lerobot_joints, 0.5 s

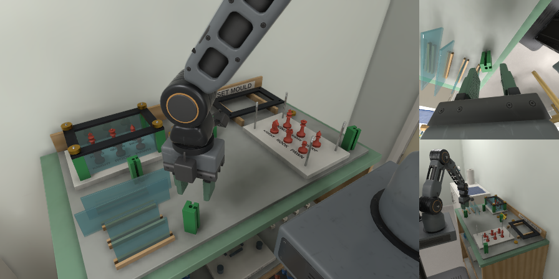R joints -44 24 123 -1 33 95, 333 259 129, 1 -1 -100, -77 -64 0, 41. Torso joints 523. Base. Camera 11 418 495, 70 -41 -58, -52 -85 -1
{"j1.pos": -43.8, "j2.pos": 24.1, "j3.pos": 122.6, "j4.pos": -1.1, "j5.pos": 33.3, "j6.pos": 94.7, "grip.pos": 44, "t1.pos": 523.2, "forward.pos": 0.0, "left.pos": 0.0, "turn_left.pos": 0.0}

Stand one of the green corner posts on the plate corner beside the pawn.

{"j1.pos": -45.4, "j2.pos": 25.2, "j3.pos": 121.0, "j4.pos": 0.8, "j5.pos": 33.5, "j6.pos": 94.3, "grip.pos": 44, "t1.pos": 523.2, "forward.pos": 0.1, "left.pos": 0.0, "turn_left.pos": 0.0}
